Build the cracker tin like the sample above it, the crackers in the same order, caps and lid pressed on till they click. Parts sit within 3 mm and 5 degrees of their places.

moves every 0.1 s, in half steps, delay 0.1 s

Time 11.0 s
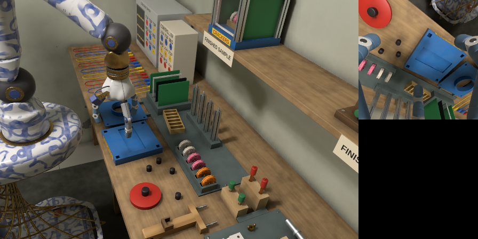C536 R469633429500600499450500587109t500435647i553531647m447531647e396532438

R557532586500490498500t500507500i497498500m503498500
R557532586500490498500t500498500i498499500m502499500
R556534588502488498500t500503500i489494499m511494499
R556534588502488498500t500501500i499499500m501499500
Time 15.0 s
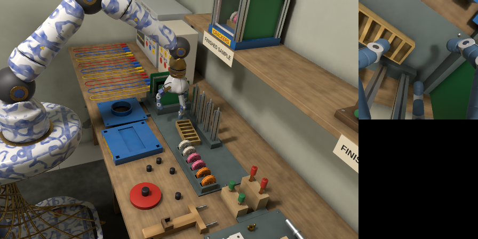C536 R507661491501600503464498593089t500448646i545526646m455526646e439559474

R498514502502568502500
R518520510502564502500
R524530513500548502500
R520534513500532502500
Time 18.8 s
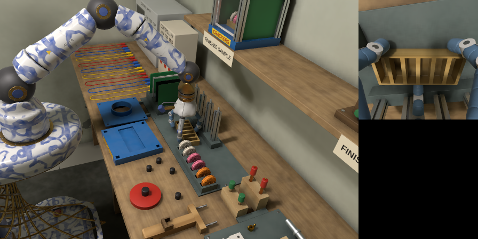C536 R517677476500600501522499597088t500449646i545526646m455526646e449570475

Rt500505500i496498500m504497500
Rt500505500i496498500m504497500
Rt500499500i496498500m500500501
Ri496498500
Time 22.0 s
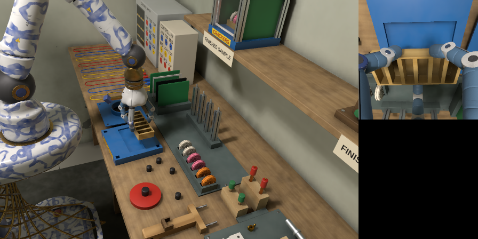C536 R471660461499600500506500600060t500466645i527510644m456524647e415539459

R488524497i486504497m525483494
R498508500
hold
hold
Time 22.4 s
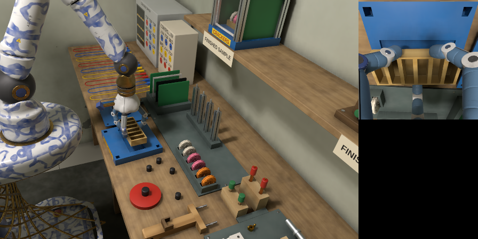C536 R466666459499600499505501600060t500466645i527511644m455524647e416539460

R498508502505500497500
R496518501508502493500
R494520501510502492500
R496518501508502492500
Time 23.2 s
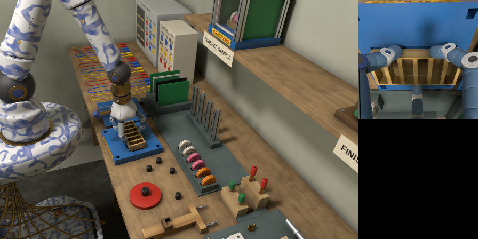C536 R465671460506600506506494600060t500466645i526511644m455524647e419540457

Ri488497496m528486494
R500500498498500502500
R502502500495500503500e502506521
R502504502495500503500
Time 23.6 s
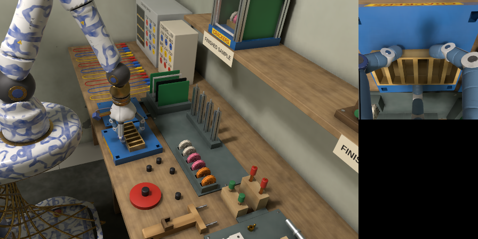C536 R465672459505600505506494600059t500466645i526510644m455525647e420540457

R500504502495500503500i489501497m527484494
R500506502495500503500
R499508504495500503500i488502497m526483494
R499512504
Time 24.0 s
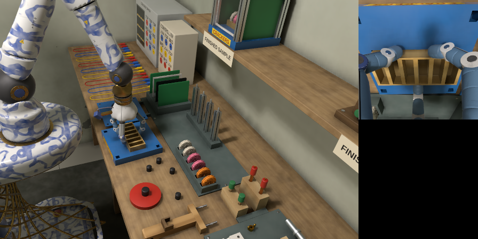C536 R465673459503600502506498600058t500467645i526509644m456525647e421541461

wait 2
Ri488504498m526482494
hold
Rt500505499i493500499m520486497
R500504500t500502500i497501500m507495500
R500502500t500499500i500501500m500501500
Rt500499500i501501500m499501500
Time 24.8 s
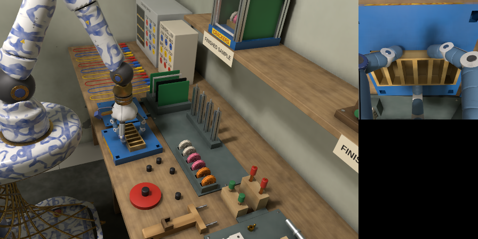C536 R465673460503600501506499600059t500466645i526508644m454525647e421542462

Rt500498500i502502500m499501500
Rt500498500i502502500m499501500
R502498500t500492500i507506501m496502500
R502486500t500483501i519515502m492505500
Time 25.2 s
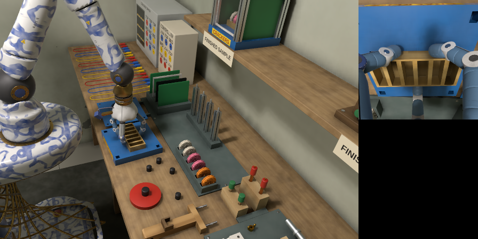C536 R465674460502600501506499600064t500464645i528509644m452526647e421542462

R500474500t500482501i520517502m494504500
R500470500t500490501i512511501m498502499
R503472503t500498501i503505501m502500500
R519482508500498502500m503499500
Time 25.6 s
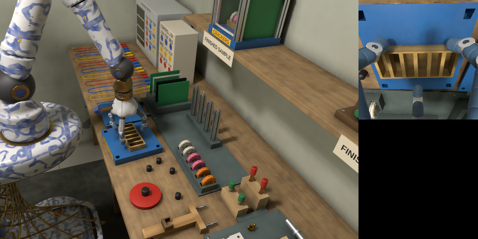C536 R466668460502600501506499600095t500446646i546525646m447530646e417540461

R534492514m503498500
R544498516499498504500m504498500
R540502515m504498500
R526512510m504498500
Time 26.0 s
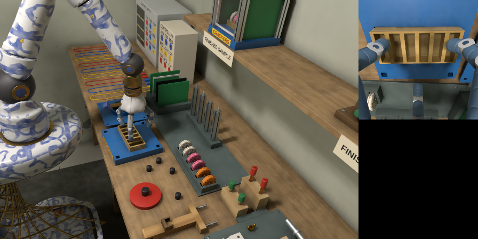C536 R473667463500600500505500600092t500448647i545526647m451528646e420541463

R511520505m504498500
R504522501
R500520500
R500524500
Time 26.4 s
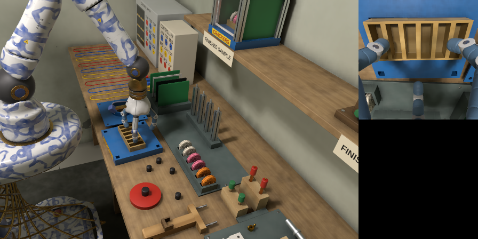C536 R475670464500600501505499600089t500447647i546526646m455526647e424544465

R500528500t500501500
R500528502
Ri498500503
Rt500502500
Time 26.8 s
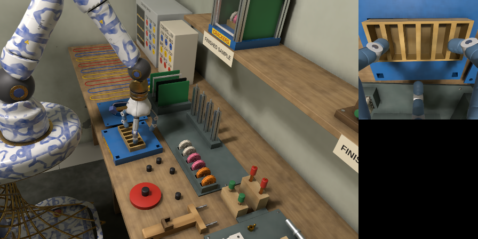C536 R476671464497600501505499600090t500447646i546526644m455526647e426545465

Rt500502501i498500504
hold
Ri497500504
Rt500503501i497500504
Ri497500504
hold
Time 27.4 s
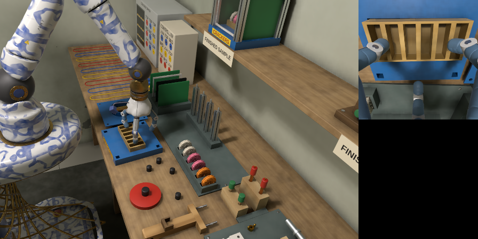C536 R476671463497600501505499600089t500447646i546526645m455526647e426545465

Ri497499504
hold
hold
Ri497499504
Rt500503501i496499504
hold
Rt500504500
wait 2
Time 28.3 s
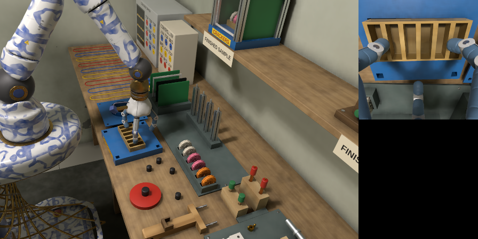C536 R475670463496600502504498600089t500447647i546526647m455526647e426545465

R500528502496500491500
hold
Rt500504500i496499503
hold
hold
Ri496499502
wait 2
Rt500504500
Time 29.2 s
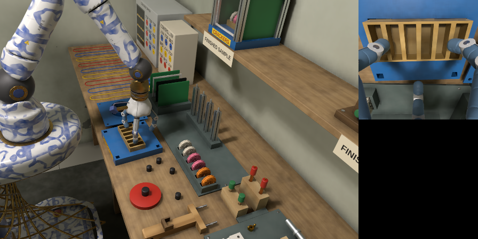C536 R475670463496600502504498600089t500448647i546527647m455526647e427545464

hold
hold
hold
Ri495498503
hold
hold
Ri495497503
Rt500505501
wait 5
Ri495496502
Rt500504500
Ri494496502
hold
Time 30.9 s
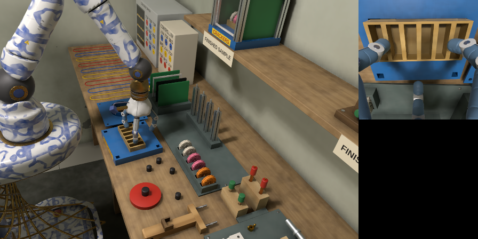C536 R476670463496600501504499600089t500448647i546527646m455526647e426545465

hold
hold
Ri494495503
Rt500505500
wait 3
R499514504t500503500i494496502m502499500
R499498504t500501500i492495501m506496500
R498482502t500501500i490494500m510494500
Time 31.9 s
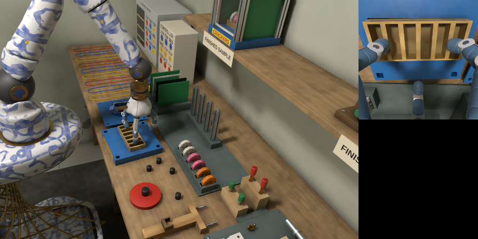C536 R476670464497600501504499600088t500447647i545526647m456526647e426545465

R500468500t500500499i490495499m510494500
R514460493t500504500i498499499m503499500e478488497
R534462487t500510500i495497499m505497499
R558476480500502500500t500505500i497499500m503499500
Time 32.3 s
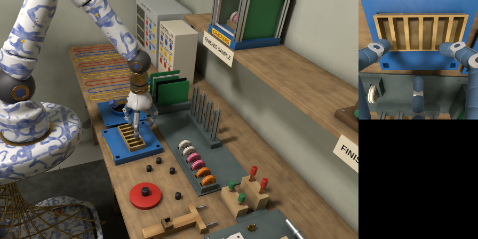C536 R478663463500600501504499600072t500450646i536521647m464521647e421543464

R576492472500504500500t500505500
R589498467500506500500t500505500
R592498465
R590500465500504498500t500505500
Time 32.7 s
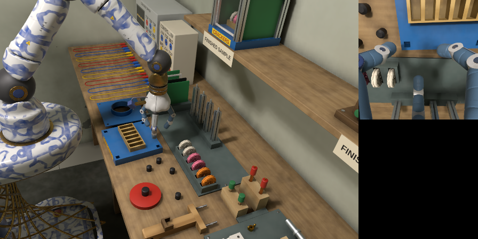C536 R495660456499600501508499600062t500458647i533519647m467519647e430547464

R583504469498504498500i496497499m504497499
R563512475498504498500i500499500m500499500
R542518485i501500500m499500500
R522512493
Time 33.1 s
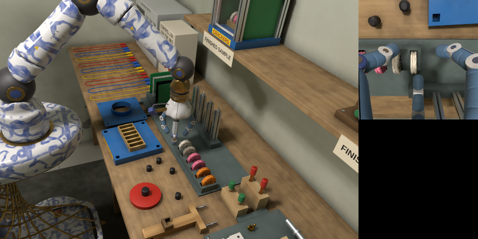C536 R511662450499600500510500599057t500462647i531518646m469518646e442556462

hold
hold
hold
Rt500504501i498499501m495503501
Rt500502501
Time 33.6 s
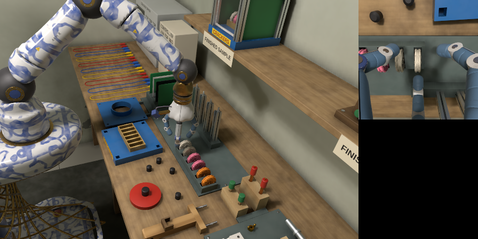C536 R513663450500600500510500599060t500462647i533519646m467519646e444558462

Rt500502501m495503501
Rt500503501i498499501m495503501
Ri498499501m495503500
Rm495503500
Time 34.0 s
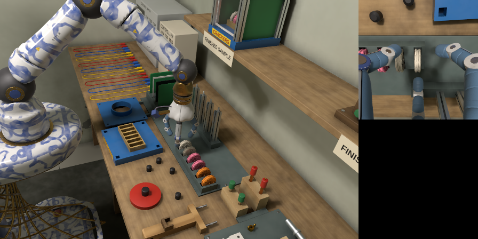C536 R513663450500600500510500599060t500465648i531518647m462522648e444558462

Rt500503501i498499501m495503500
Ri498499501m495503500
Rt500503501m495503500
Rt500503501i498499501m495503500
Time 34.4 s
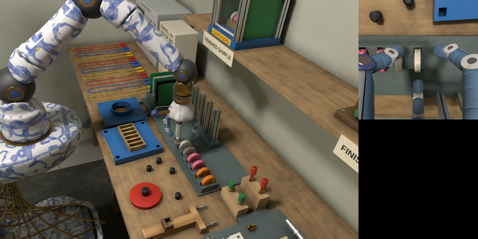C536 R513663450500600500510500599061t500468649i529517649m456525648e444558462

Rt500504501m495503500
Rt500505500i498499501m495503500
Rt500506499m495503500
Rt500506498i498499500m495503499
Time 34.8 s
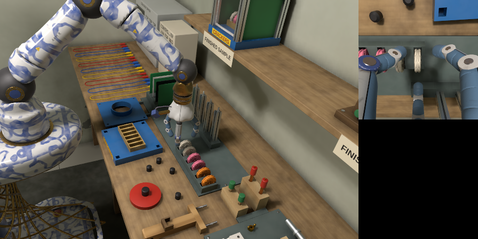C536 R513663450500600500510500599061t500473650i527516650m450529648e444558462

Rt500506499i497498500m495503499
Rt500505499m495503499
Rt500505499i497498500
Rt500505499i499499499
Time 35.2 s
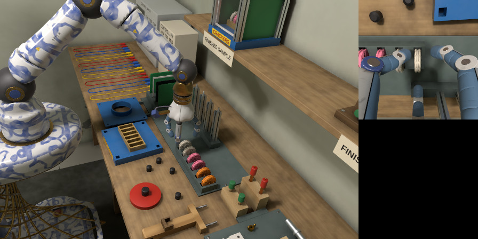C536 R513663450500600500510500599059t500480649i524514650m444532647e444558462

Rt500505499i497498500
Rt500505499i497498500
hold
Ri496498499
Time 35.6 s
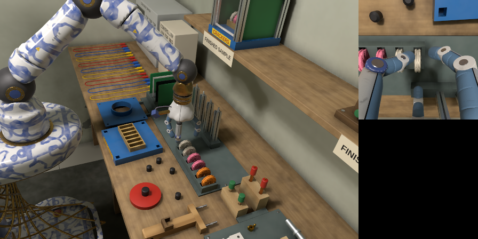C536 R513663450500600500510500599054t500486647i522512650m442533647e444558462

Ri496498499
Ri496498499
Ri497498499
Ri497498499
Ri497498499
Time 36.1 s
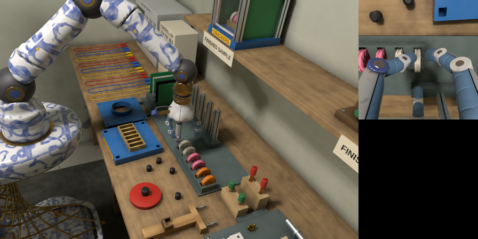C536 R513663450500600500510500599049t500488647i516509649m442533647e444558462

Ri497498500
Ri497499500
Ri497498499
R500502500i496498499
R498518498i496498499
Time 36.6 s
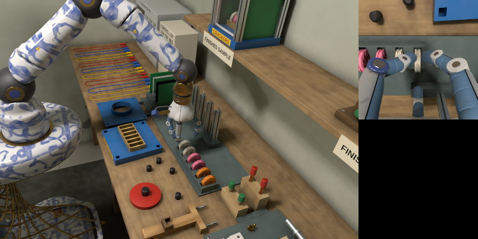C536 R513663450500600500510500599045t500488647i512507648m442533647e444558462

R498538498
R500544500i498499499e519522508
R504536501e516522510
R502520500
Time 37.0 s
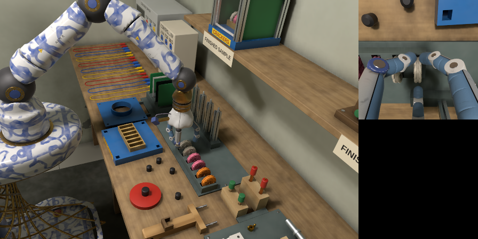C536 R513671450500600500510500599043t500488647i509505647m442533647e447561463

R500508500
hold
hold
Rt500503500i497498499m504498501
Rm505497501
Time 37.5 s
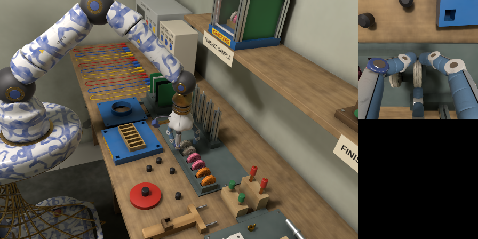C536 R513673450500600500510500599043t500488647i508505647m442533647e448562463

Rt500503500m505497501
Rm505497501
Rm505497500
Rm505497500
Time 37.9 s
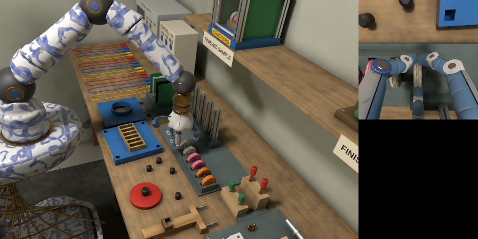C536 R513673450500600500510500599035t500491647i506504646m448530648e448562463

Rm505497500
Rm505497500
hold
Ri498499498
Rt500502499i497499498m504498500
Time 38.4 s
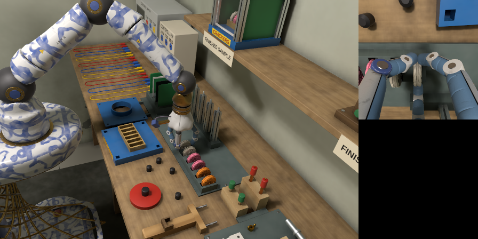C536 R513673450500600500510500599033t500491647i507503646m451528648e448562463

Rt500504498i496499498
R500496500i495499498
R500480500t500505497i495500498
R500460500t500503498
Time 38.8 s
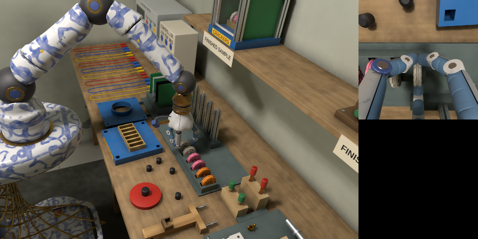C536 R513672450500600500510500599032t500492647i506504646m451528648e448562463

R493446503
R480440508
R455450517
R429464523500498502500
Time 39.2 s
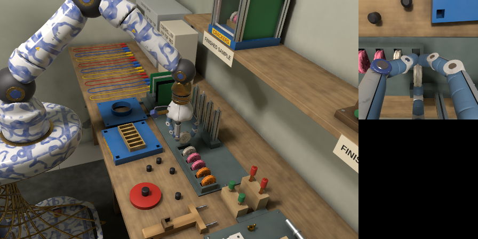C536 R511661451500600500510500599032t500492646i506504646m451528648e442556463

R413478532500496502500
R404488534
R402494536500496502500
R402494536
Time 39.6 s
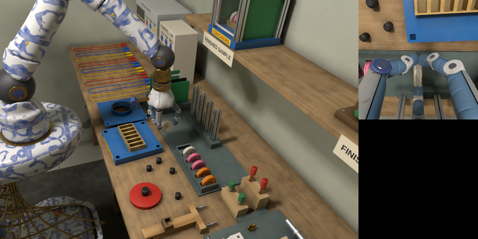C536 R493656457501600500509500600032t500492646i506504646m451528648e427545462

R402494536502496502500
R402494536
R405504532500498502500
R415518530500498502500
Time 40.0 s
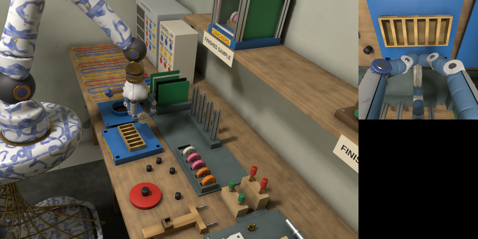C536 R471655465500600501506499600032t500492646i506504646m451528648e411537458

R442530522500498502500
R471536510e505504522
R489524504e508506520
Re503502507
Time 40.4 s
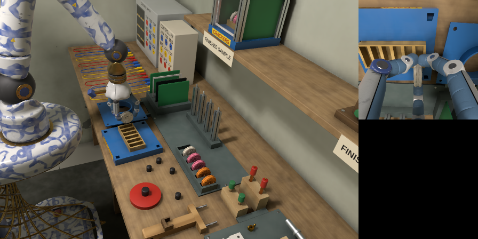C536 R458661470500600500505500600032t500492646i506504646m451528648e407536457

hold
R500500500
hold
R500506500500498498500
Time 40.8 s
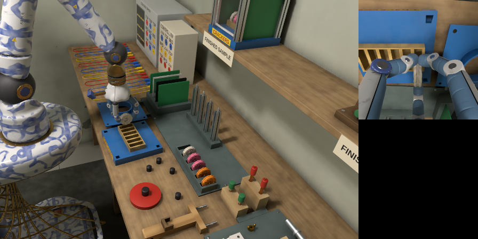C536 R457662470500600500505500600032t500492646i506504646m451528648e407536458

R500514498501496496500
R500516500
R500514500
R500516500
